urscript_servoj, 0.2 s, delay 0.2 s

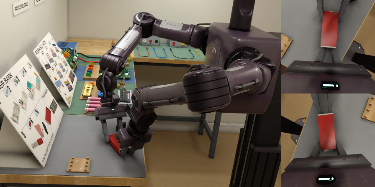R joints 98 24 -118 92 -47 24 -132, 464 -6 19, -17 38 -91, 91 41 0, 48. L joints 102 51 -124 123 -40 -8 -90, 415 98 18, 18 -38 -91, -91 -42 0, 24. Torso joints 748. Base. Camera 479 1108 639, -9 -93 -36, -100 7 7
servoj([1.7066, 0.4201, -2.0516, 1.6038, -0.8254, 0.4124, -2.3048]) # right
rq_move(144) # right
servoj([1.7762, 0.8869, -2.1632, 2.1497, -0.7003, -0.1373, -1.5665]) # left
rq_move(199) # left
set_torso([0.748])
set_base([0.000, 0.000, 0.0000])

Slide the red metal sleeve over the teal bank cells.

servoj([1.7035, 0.4239, -2.0515, 1.6032, -0.8214, 0.4145, -2.3079]) # right
rq_move(102) # right
servoj([1.7753, 0.8866, -2.1622, 2.1496, -0.6968, -0.1383, -1.5673]) # left
set_base([0.000, 0.000, -0.0004])
